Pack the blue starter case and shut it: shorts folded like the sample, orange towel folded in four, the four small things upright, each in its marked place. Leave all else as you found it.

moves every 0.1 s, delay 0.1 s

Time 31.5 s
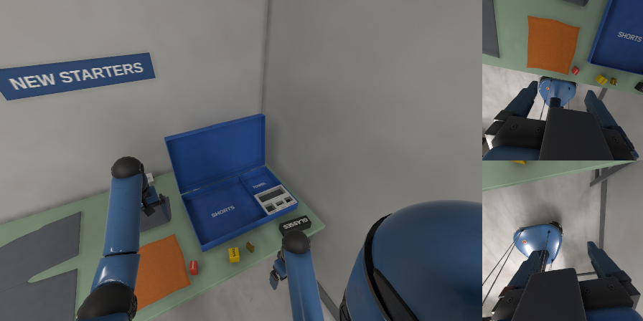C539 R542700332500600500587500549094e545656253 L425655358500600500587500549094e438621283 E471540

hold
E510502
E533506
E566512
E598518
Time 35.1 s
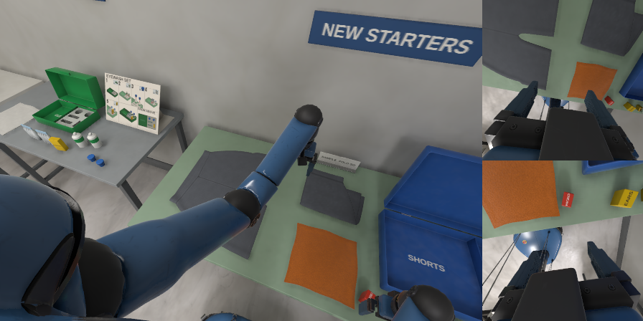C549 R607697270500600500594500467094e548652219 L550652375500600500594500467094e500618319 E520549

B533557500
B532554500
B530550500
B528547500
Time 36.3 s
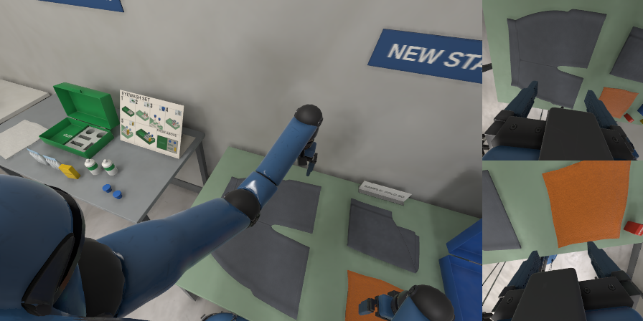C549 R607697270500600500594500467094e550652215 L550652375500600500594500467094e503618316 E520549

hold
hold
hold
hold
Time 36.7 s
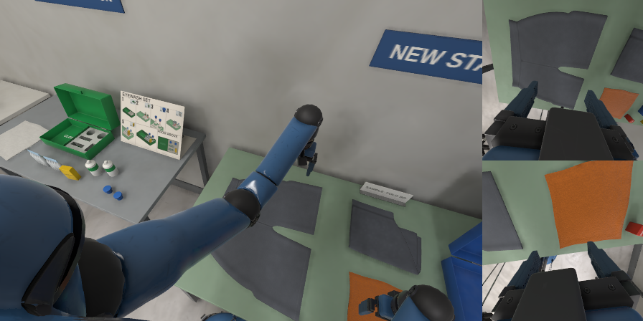C549 R607697270500600500594500467094e550652216 L550652375500600500594500467094e502618316 E520549

hold
hold
E488511
E463532
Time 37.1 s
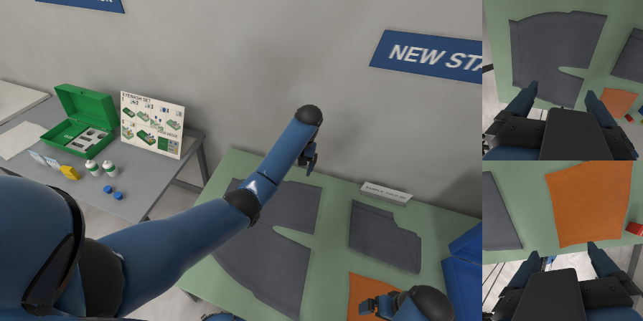C549 R607697270500600500594500467094e550652216 L550652375500600500594500467094e502618316 E520549

E437554
E425564
E436554
hold
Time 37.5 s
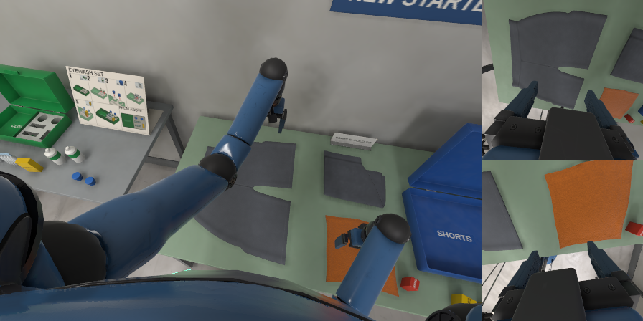C561 R593693299500600500600500492094e552648232 L512648386500600500600500492094e481614317 E505561

hold
hold
hold
hold
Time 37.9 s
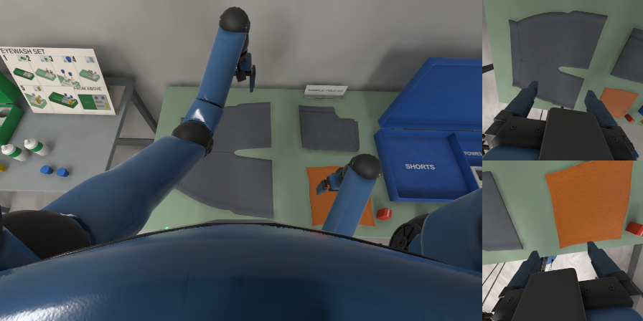C566 R587692308500600500600500501094e552647238 L498647388500600500600500501094e473613316 E500566

hold
hold
R497497508501500500500 L496500502
R493494517502500500497 L491499504501500500497
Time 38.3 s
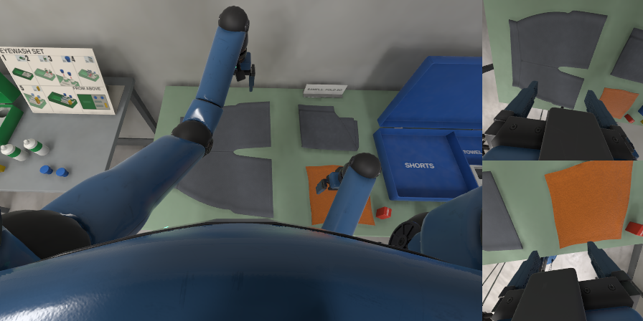C566 R586691310500600501600500501094e553647239 L497647388500600500600500501094e473613316 E500566

R491492521503500500500 L489499505
R491491523503500500500 L488500505501500500494
R491490526504500500500 L486499506
R490490527504500500500 L486499506501500500500
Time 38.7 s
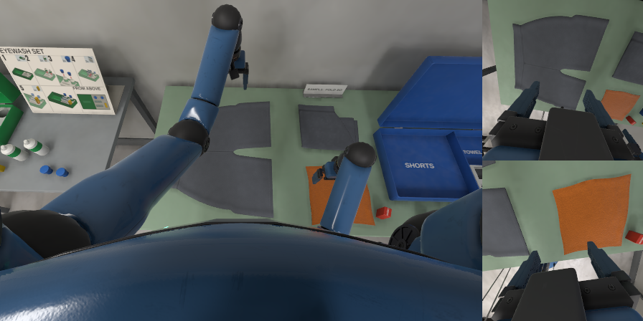C566 R582687320500600505600500501091e556648244 L492646390500600501600500501088e470613317 E500566

R489489529504500500495 L485498506502500500500
R488488531505500500492 L484499506502500500495
R487488533505500501500 L483499507
R486487535505500501497 L482499508501500500497
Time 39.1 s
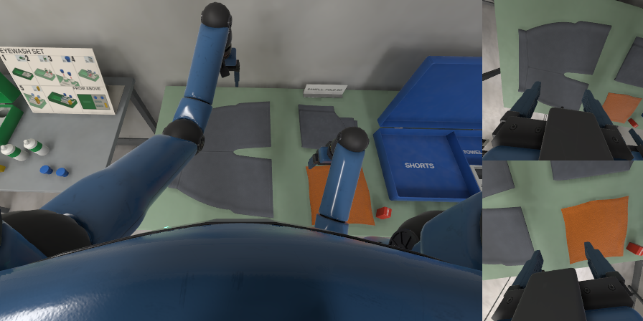C566 R577683334500599512600500501083e559648253 L485646393500600504600500501083e467613318 E500566

R486486537505500500500 L481499509502500500500
R486486538506500500497 L480499509502501500497
R485486539506500500500 L480498509502500500500
R485485539506500500496 L480498509502500500496
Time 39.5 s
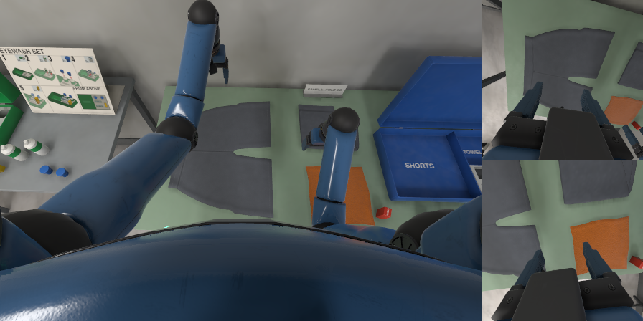C566 R570676351500598520600500501077e560647265 L476645397500600506600500501077e463613319 E500566

R484484540506500500500 L479499509502500500500
R484484542506500500497 L479499509502500500497
R484484543506500500500 L478499509502500500500
R484484542506500500497 L478499509502500500496
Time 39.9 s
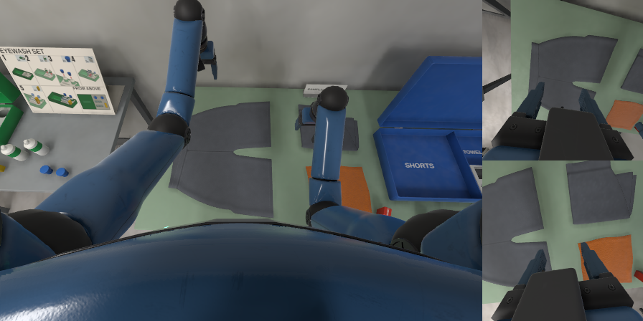C566 R563670370500596528600500501070e559643279 L467645401500600509600500500070e458612320 E500566

R484483542506500500500 L478498509502500501500
R484483543507500501496 L478498509502500501497
R484484542507500501500 L478498510502500500500
R484484541506500500497 L479498509502500500497
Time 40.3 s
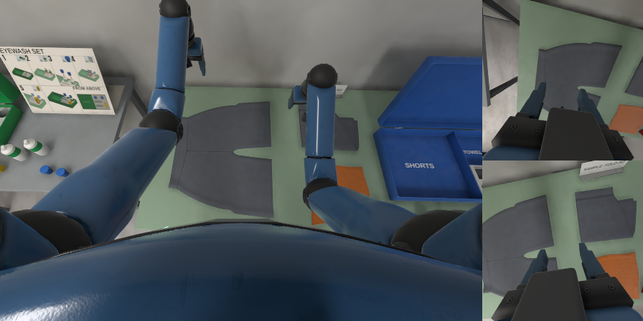C566 R556663389500593537600500500063e557637292 L457645406500599512600500500063e453610322 E500566

R484484541506500500500 L479498509502500500500
R485484540506500500497 L479499509502500500497
R485484539506500500500 L480499509502500500500
R486485537506500500497 L481499508502501500497
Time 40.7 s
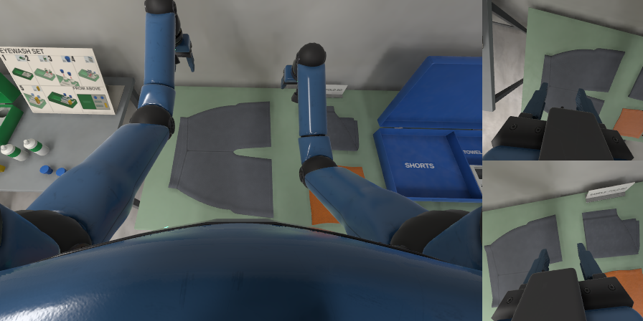C566 R549656407500589545600500500057e554629305 L447644410500599515600500500057e449607324 E500566

R486486536506500500500 L482498507502500500500
R487486535505500500500 L482498507502500500500
R488486533505500500500 L483498507
R488487531505500500495 L484499507501500500495
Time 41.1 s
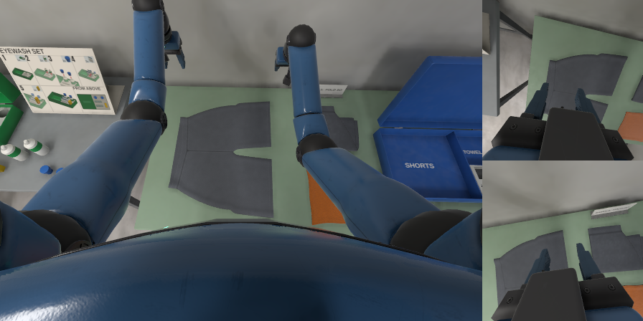C566 R542650423500586552600500500054e551619315 L439644413500599517600500500054e445605325 E500566

R489488529505500500500 L484499507502500500500
R490489527505500500500 L485498506
R490490525504500500500 L487498505501500500500
R491490523503500500497 L488499505501500500497
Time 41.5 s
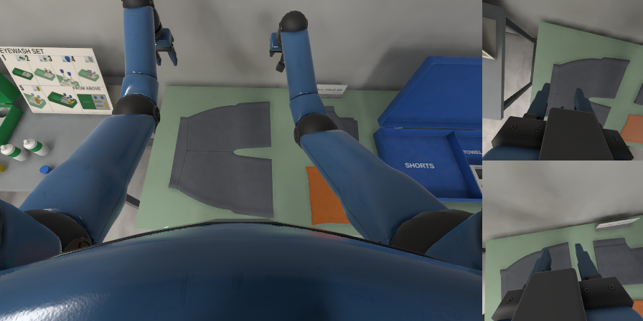C566 R537645435500582557600500500049e548609323 L433643416500598519600500500049e441602327 E500566

R492491520503500500500 L489499505502500500500
R493492517503500500500 L491499504
R496495510 L495499501
hold
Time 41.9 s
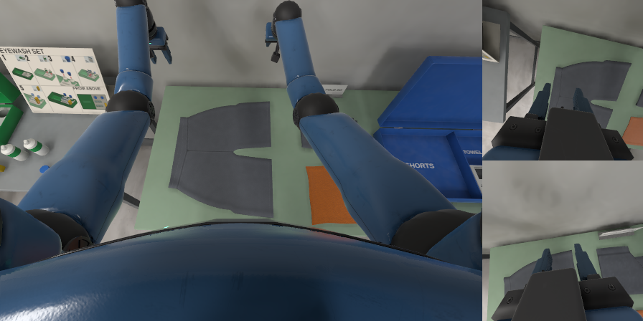C566 R534642442500580560600500500046e546600328 L429643417500598521600500500046e439600327 E500566

hold
hold
hold
L500500500
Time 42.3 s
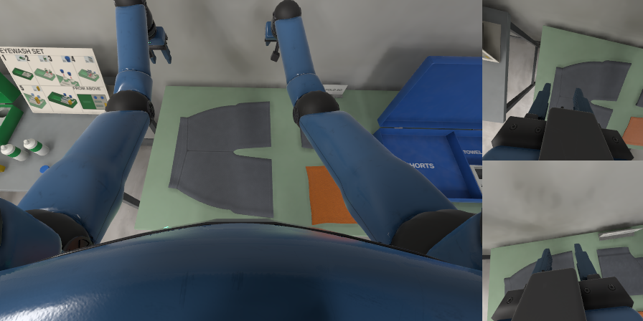C566 R534642442500580560600500500046e546600328 L429643417500598521600500500046e439600327 E500566

R501500500 L501500500
hold
R501499499
hold
hold
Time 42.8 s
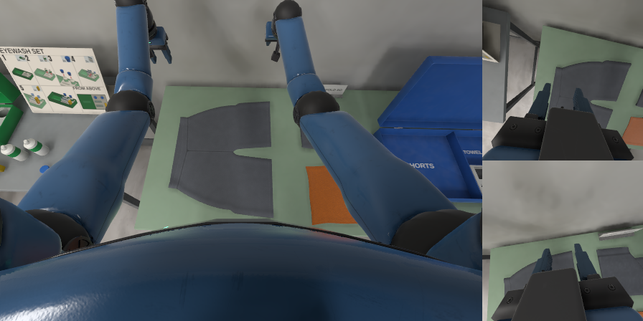C566 R535642442500580560600500500046e546601328 L429643417500598521600500500046e439600327 E500566

hold
R500501500 L500501499
R499505500e500506500 L500505499e500506500
R500509500e500511500 L500509500e500510500
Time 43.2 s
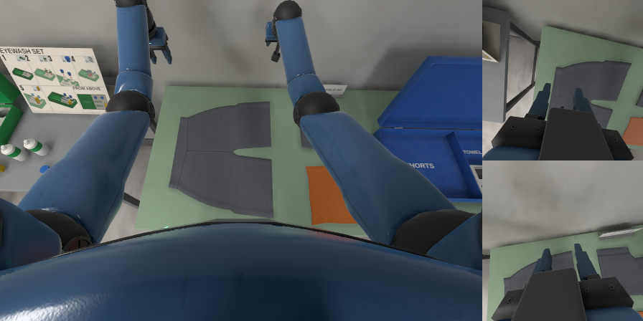C566 R535642442500580560600500500046e546601328 L429643417500598521600500500046e439600327 E500566

R500513500e500515500 L500512500e500513500
R500515500e500517500 L500515500e500516500
R500519500e500520500 L500520500e500520500
R500522500e500522500 L500523500e500522500
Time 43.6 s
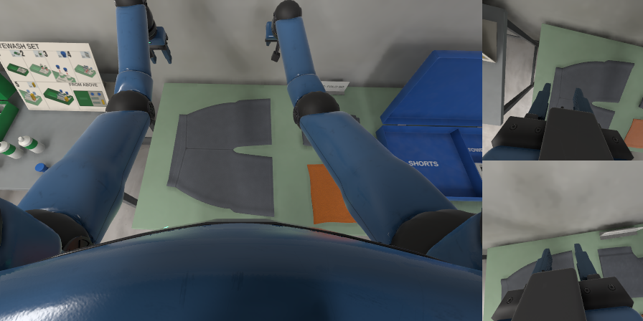C566 R535642442500580560600500500046e546601328 L429643417500598521600500500046e439600327 E500566

R500525500e500523499 L500525500e500523499
R500526499e500523499 L500526500e500523499
R500525499e500522499 L500524499e500522499
R500521500e500521500 L500520499e500521500
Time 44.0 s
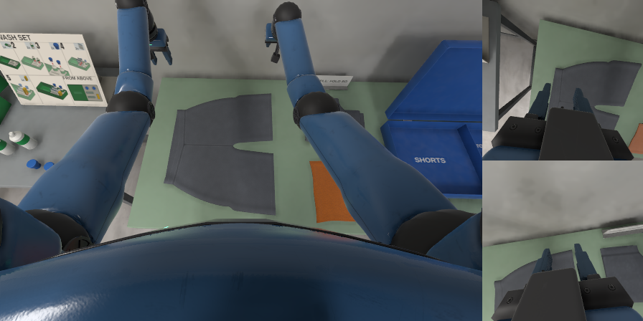C566 R535644442500580560600500500046e546601328 L429645417500598521600500500046e439601327 E500566

R500519500e500521500 L500519499e500521500
R500519500e500521500 L500520500e500521500
R500520499e500522500 L500520500e500521500
R500521499e500522499 L500521500e500521500
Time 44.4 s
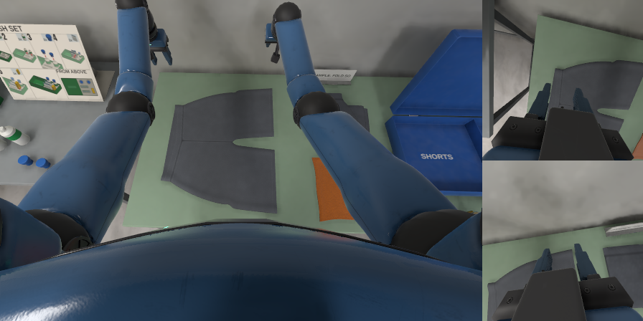C566 R535643442500580560600500500046e546601328 L429645417500598521600500500046e439601327 E500566

R500522500e500521500 L500521500e500521500
R500520500e500521500 L500520499e500521500
R500520500e500521500 L500520499e500521500
R500520500e500521500 L500520499e500521500
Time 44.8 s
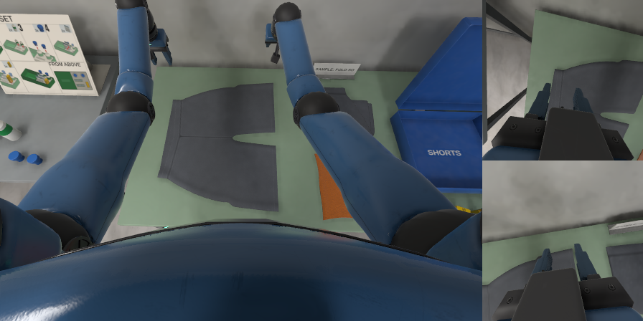C566 R535643442500580560600500500046e546601328 L429645417500598521600500500046e439601327 E500566

R500520500e500522500 L500521500e500521500
R500521499e500522499 L500521500e500521500
R500520499e500521499 L500520500e500520500
R500520500e500520500 L500520500e500520500
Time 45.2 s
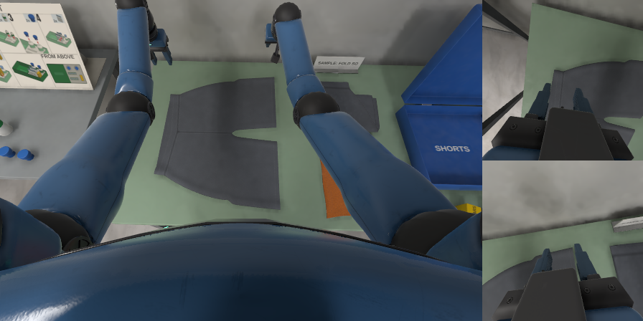C566 R535644442500580560600500500046e546601328 L429645417500598521600500500046e439601327 E500566

R500521500e500521500 L500520499e500521500
R500520500e500521500 L500519499e500521500
R500521500e500521500 L500521500e500521500
R500521500e500522500 L500521500e500521500
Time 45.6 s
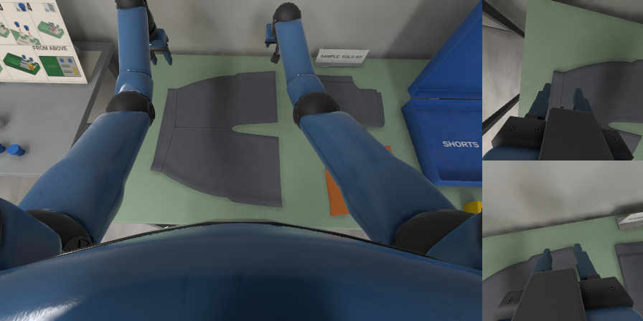C566 R535643442500580560600500500046e546601328 L429645417500598521600500500046e439601327 E500566

R500522499e500523499 L500522499e500522500
R500519499e500522499 L500520500e500521500
R500519500e500521500 L500520500e500520500
R500521500e500521500 L500520500e500521500
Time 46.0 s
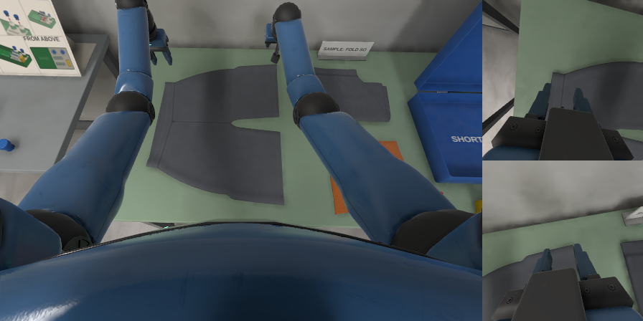C566 R535643442500580560600500500046e546601328 L429644417500598521600500500046e439601327 E500566

R500522500e500522500 L500522499e500522500
R500521500e500522499 L500521499e500522500
R500520500e500522500 L500520500e500521500
R500517499e500522500 L500517500e500520501
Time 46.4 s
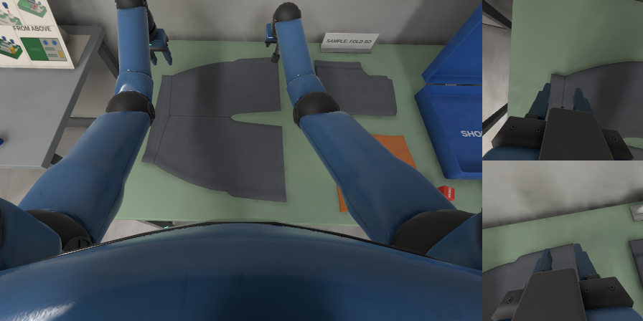C566 R535643442500580560600500500046e546601328 L429644417500598521600500500046e439601327 E500566

R500514499e500520500 L500514500e500519501
R500511500e500514500 L500511500e500514500
R500507500e500508500 L500507499e500508500
L500503499
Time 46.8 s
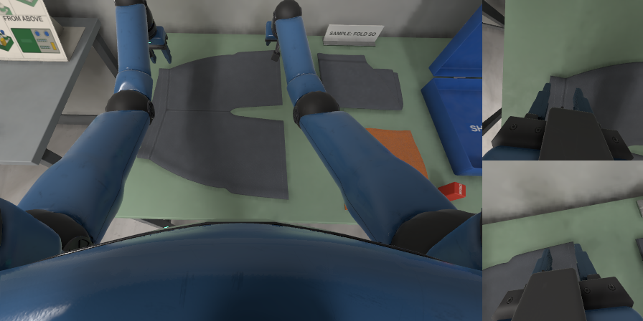C566 R535641442500580560600500500046e546600328 L429643417500598521600500500046e439600327 E500566

hold
hold
hold
R498510503 L500510502
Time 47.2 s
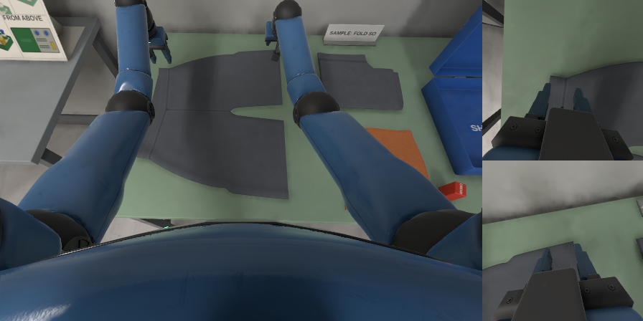C566 R535642442500580560600500500046e546601328 L429643417500598521600500500046e439600327 E500566

R496519507500501500500 L501519504
R495522510 L501522505
R495520509 L500520505500500501500
R497514504 L500514502
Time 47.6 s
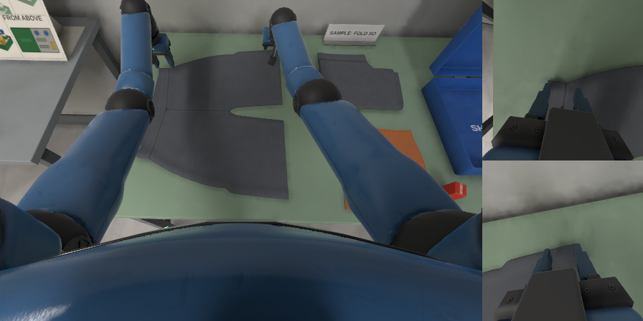C566 R533651446501580560600500499046e545590333 L429652419500598520600500500046e440599328 E500566

R499507500 L500507500
R500505499 L500505500
R500505499e499485504 L500504500
R500505499e500493501 L500505500
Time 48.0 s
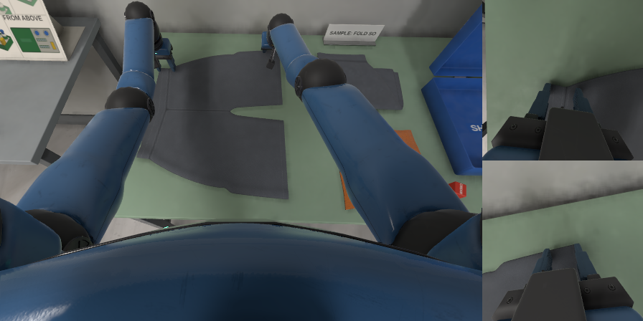C566 R532653446500580560600500499046e544582335 L429654420500598521600501500046e440599328 E500566

R500504499e500505497 L500505500
R500503498500500500500e500507497 L500502500
hold
hold
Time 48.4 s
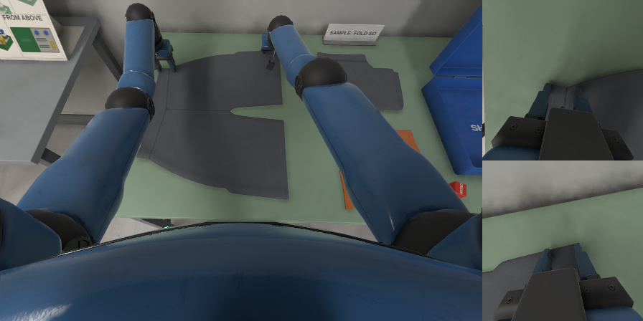C566 R532654446500580561600500499046e544584335 L429656420499598521600501500046e440599329 E500566

hold
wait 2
R500503501501500500500e501514494 L500502500
R500503501503500500500e501529490
R500503500504500500500e501531487 L500502500
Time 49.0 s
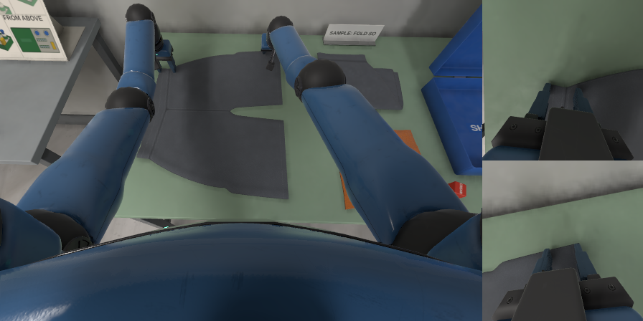C566 R532654447500578562600500499046e544590333 L429655420499598521600501500046e440599329 E500566

R500503500504500500500 L500503500
R500504499503500500500
hold
R500504500
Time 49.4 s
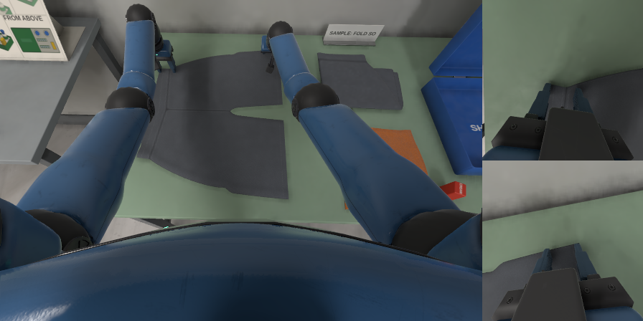C566 R532654446500575566600500499046e545598330 L429656420499598521600501500046e440599329 E500566

hold
hold
hold
R500504500499500500495 L500503500500500499495
hold
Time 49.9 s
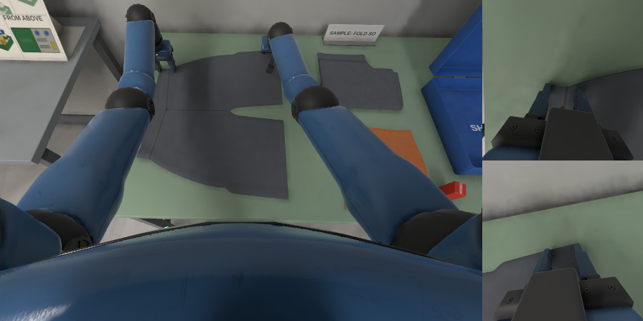C566 R532654447500575566600500499046e545597330 L429656420500598521600500500046e439599329 E500566

hold
R500503500
hold
hold
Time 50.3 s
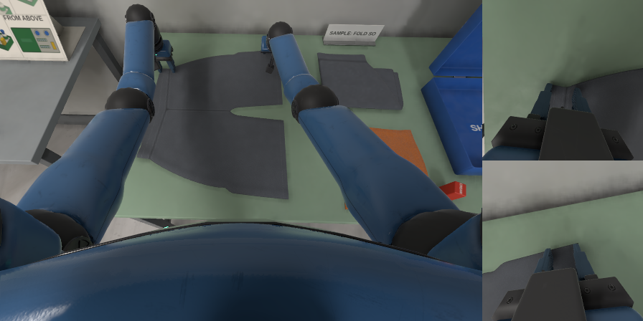C566 R532654447500575566600500499041e545597330 L429656420500598521600500500041e439599328 E500566

R500503500500500500495 L500503500499500500495
L501503500
R499503500499500500496 L502503500500500500495
R498504500 L502503500
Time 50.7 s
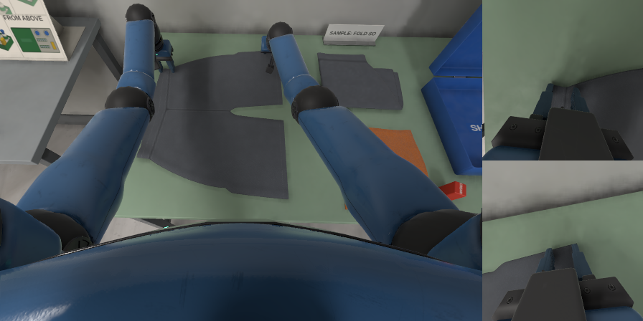C566 R532654447500575566600500499033e544597330 L430656420500598521600501500032e440599329 E500566

R497503499500500500495 L502503500500500500495
R497503499 L503503500
R498503500499500500495 L503503500500500500495
R498503500 L503503500
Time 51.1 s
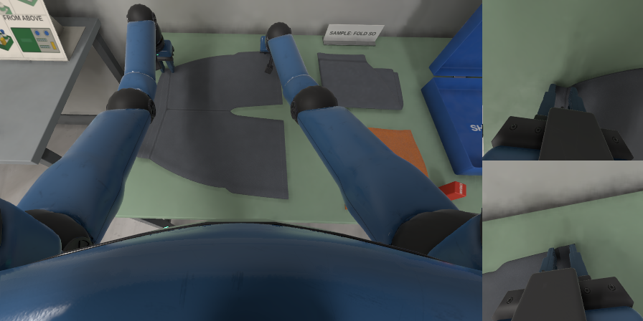C566 R531654447501575566600500499024e544597330 L430656420499598521600501500023e440599328 E500566

R498503500499500500495 L503503500499500499495
R497503500 L503503500
R498503500500500500495 L502503500500500500495
R498503500 L503503500
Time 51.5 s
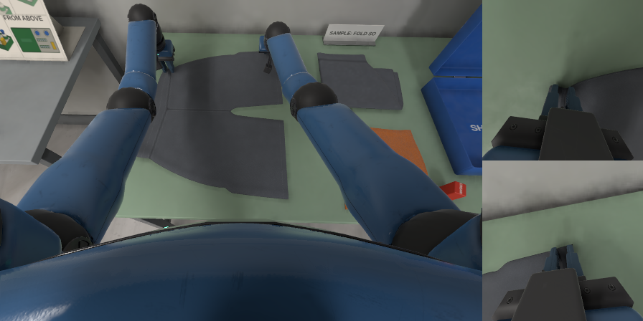C566 R530654447501575566600500499014e543596330 L431656420500598521600500500014e441599328 E500566

R498503500499500500496 L503503500500500500495
R498503500 L503503500
R498503500499500500495 L503503500499501500497
R498503499 L503503500
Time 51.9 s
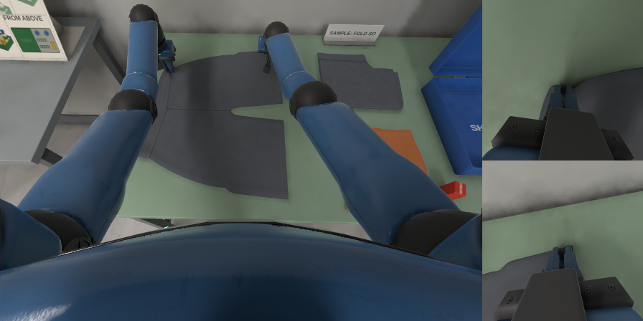C566 R529654447501575566600500499010e543595331 L432656420499598521600501500007e441599328 E500566

R498503499500500500495 L503504500
R498503500500500500495 L504504500
R498503500499500500495
R497504500 L503504500
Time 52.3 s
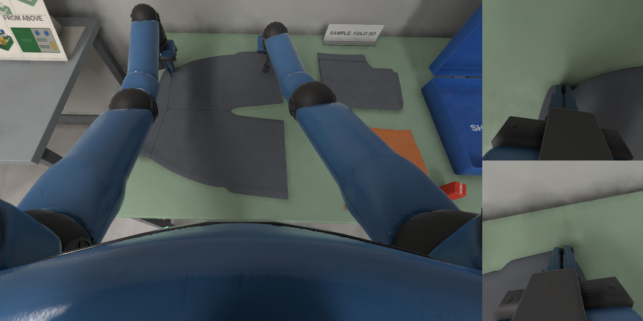C566 R528654447501575566600500499009e542595331 L433656420499598521600501499007e441599329 E500566

L503504500
hold
hold
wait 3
R499498498 L501499498500500499500
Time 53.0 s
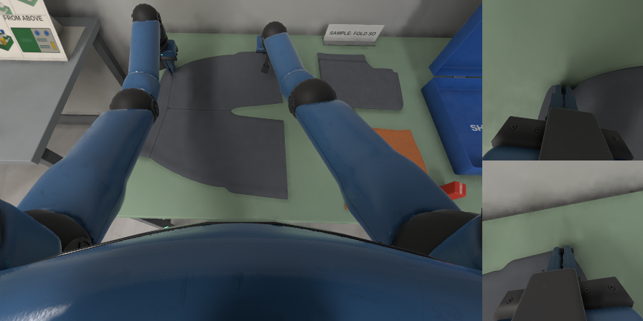C566 R528654447501575566600500499009e542594331 L433656420499598521600501499006e442599329 E500566

R499492496 L501494496501500499500
R500488496 L500491495
R500485494 L500489494501500500495
R500478487 L500487489503500500500
